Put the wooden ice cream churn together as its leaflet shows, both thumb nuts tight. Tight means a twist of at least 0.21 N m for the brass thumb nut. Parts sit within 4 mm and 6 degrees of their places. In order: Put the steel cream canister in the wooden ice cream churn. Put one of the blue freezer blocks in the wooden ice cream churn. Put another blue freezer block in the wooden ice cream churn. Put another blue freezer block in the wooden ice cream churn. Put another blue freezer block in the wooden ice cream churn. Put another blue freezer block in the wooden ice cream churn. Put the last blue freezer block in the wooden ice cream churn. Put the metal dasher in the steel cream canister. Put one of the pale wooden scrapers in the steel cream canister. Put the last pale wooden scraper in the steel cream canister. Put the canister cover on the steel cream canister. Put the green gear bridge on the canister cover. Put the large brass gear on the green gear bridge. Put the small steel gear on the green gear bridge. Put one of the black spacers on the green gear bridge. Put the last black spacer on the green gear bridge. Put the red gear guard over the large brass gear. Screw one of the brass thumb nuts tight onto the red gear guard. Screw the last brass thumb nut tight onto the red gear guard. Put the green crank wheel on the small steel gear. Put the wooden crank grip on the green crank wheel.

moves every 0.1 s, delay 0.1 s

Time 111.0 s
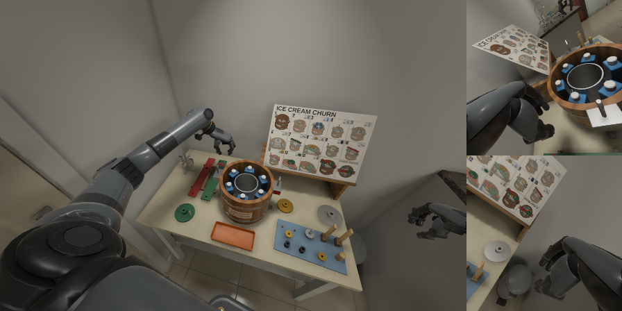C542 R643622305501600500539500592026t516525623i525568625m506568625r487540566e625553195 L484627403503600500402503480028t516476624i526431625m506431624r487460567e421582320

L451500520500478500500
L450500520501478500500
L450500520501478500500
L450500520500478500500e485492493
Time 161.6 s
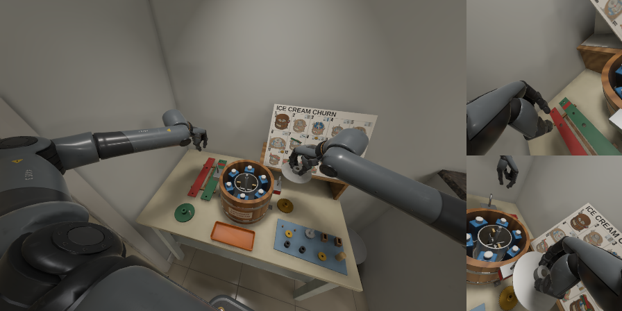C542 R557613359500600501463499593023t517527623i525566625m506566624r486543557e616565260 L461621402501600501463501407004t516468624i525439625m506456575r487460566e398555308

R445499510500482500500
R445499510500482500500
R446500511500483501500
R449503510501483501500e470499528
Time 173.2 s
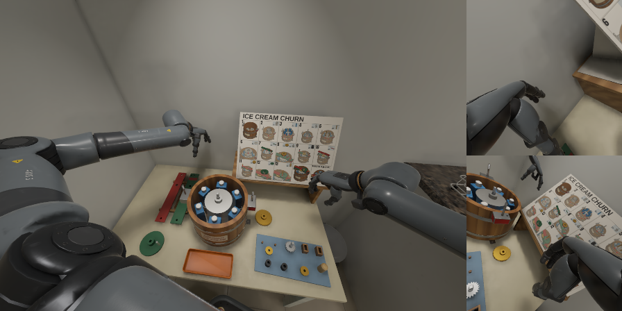C542 R579621333501600500452500588041t517518624i526575625m506575625r487540567e628562231 L461621401501600501462501408096t517512622i529398625m506396624r487460566e397554307

L484500482500515500500t500490501i499508499m500512500
L481501478500519500500t500488500i499507499m500505500
L478506474499523500500i500502499m500504499
L476511472499526500500t499497500i500503500m500503500
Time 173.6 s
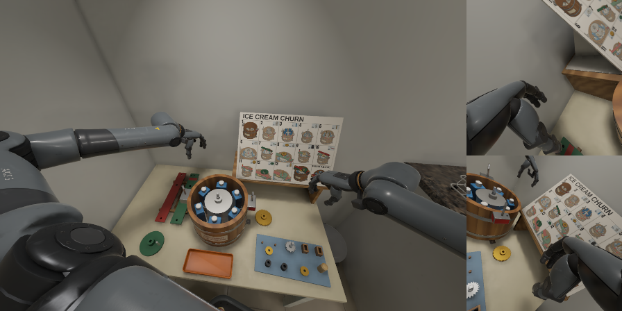C542 R579621333501600500452500588041t517518624i526575625m506575625r487540567e628562231 L454622393501600501440501420071t517498624i527410625m506409625r487460566e393545300

L477517472499527500500i500501500m500501500
L479523474499527500500t500496500i500504500m500503500r500500499
L482530477499526499500t500498500i500501500m500501500r500500501
L485536480499525499500i500501500m500502500r500500501
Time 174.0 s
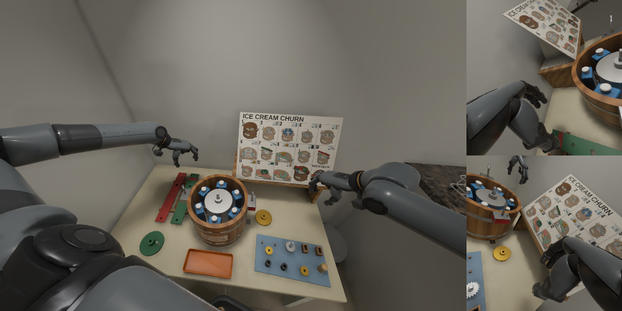C542 R579621333501600500452500588041t517518624i526575625m506575625r487540567e628561231 L444630381501600500413501450065t517495624i527413625m506412625r487460566e392544298

L487541484499524500500t500495500i500503500m500504500r500500499
L489545487499522500500t500501500i500499500m500501500r500500501
L492549489499520500500t500501500i500499500m500499500r500501500
L494550492500519500500m500498500r500500501
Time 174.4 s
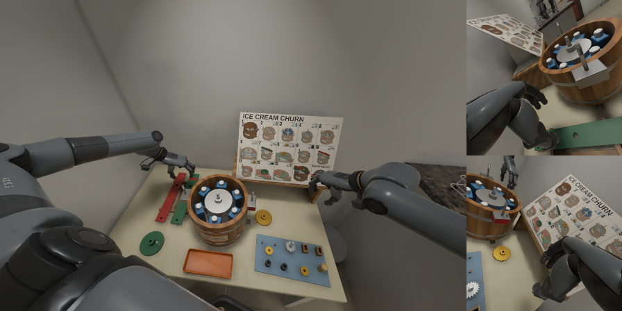C542 R579621333501600500452500588041t517518624i526575625m506575625r487540567e628561231 L439649374503600499401502484061t517492624i527414625m506414625r487460567e393560301

L497548495500516500500e516538513
L499543498500513501500
L500532499500508501500
L500521499500504501500
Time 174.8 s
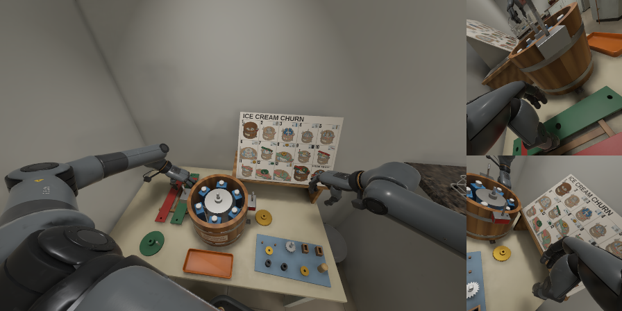C542 R579621333501600500452500588041t517518624i526575625m506575625r487540567e628561231 L438669372503600498400503506065t517494624i527413625m506413625r487460567e400575306

L499509499501502500500
L499502500
hold
hold
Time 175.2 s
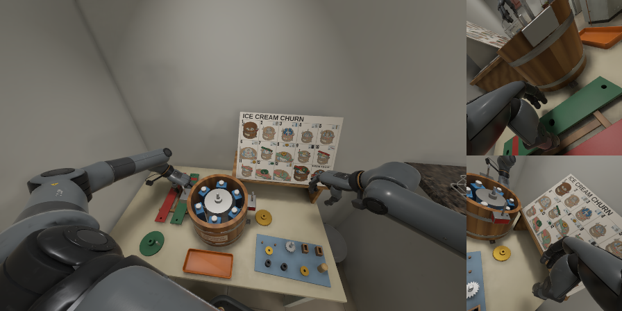C542 R579621333501600500452500588041t517518624i526575625m506575625r487540567e628561231 L438673372503600499400503509065t517494624i527413625m506413625r487460567e402577307

L501508502500500501500
L502516503501500501500
L502518503
L500514502t500499500i500503500m500503500
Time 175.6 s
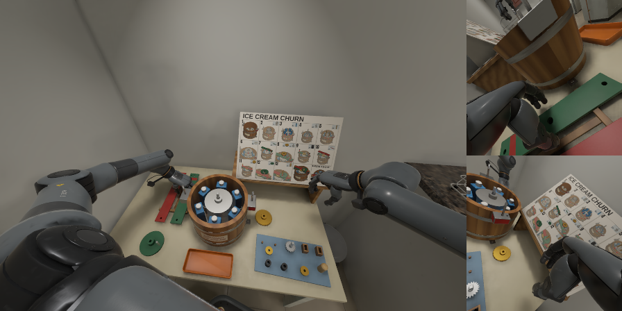C542 R579621333501600500452500588041t517518624i526575625m506575625r487540567e628561231 L438677373502600499400502509065t517494624i527413625m506413625r487460567e404581308

L500508500t500497500i500505500m500505500
Lt500496500m500505500
Li500505500m500505500
Lt500497500i500505500m500505500
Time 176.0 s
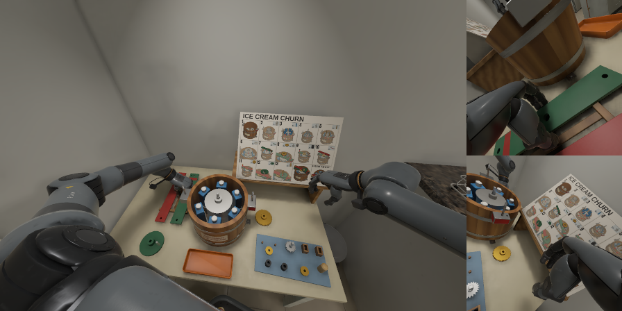C542 R579621333501600500452500588041t517518624i526575625m506575625r487540567e628561231 L438681374502600499400502509057t517491624i527417625m506417625r487460567e406583308

Lt500497500i500505500m500505500
Lt500497500i500505500m500505500
Lt500501500i500501500m500500499
Lt500491499i500504499m500504499r500500499
Lt501481498i499508499m500508498r500500497
Lt502473495i499513498m500513497
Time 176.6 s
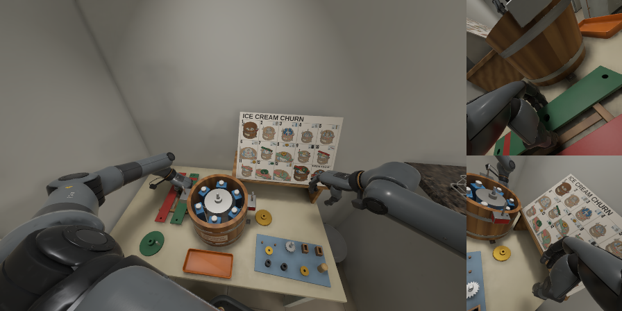C542 R579621333501600500452500588041t517518624i526575625m506575625r487540567e628561231 L438680373502600499400502509050t517489624i526422625m506421624r487460567e406583308

Lr500500497
L500498500t502473495i499515498m500515497r500500497
L500491500500501500500r500500497
L500480500500502500500r500500497
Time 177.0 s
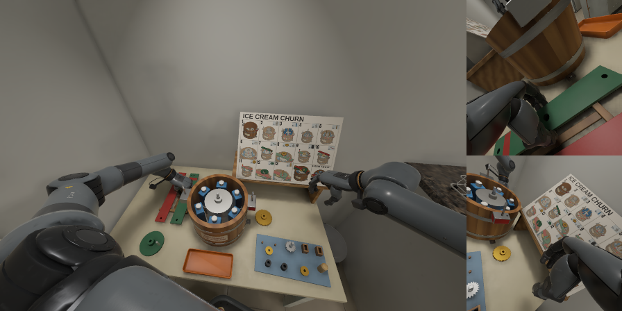C542 R579621333501600500452500588041t517518624i526575625m506575625r487540567e628561231 L438680373502600499400502509048t517487624i526422625m506422625r487460563e405582308

L501464500500504500500r500500497e487475498
L501450499500506500500e485468499
L500440500500508500500m500514496r500499497e485465496
L501436499499509500500e488465497
